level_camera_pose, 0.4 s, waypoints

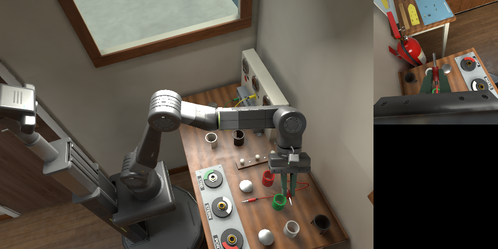R 191 794 312, -3 80 -60, -100 0 5, 12. Camera 1940, -12 79 60, 99 16 0
R548699328497580440400500505012

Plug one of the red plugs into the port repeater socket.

R540676333520569430404500472000
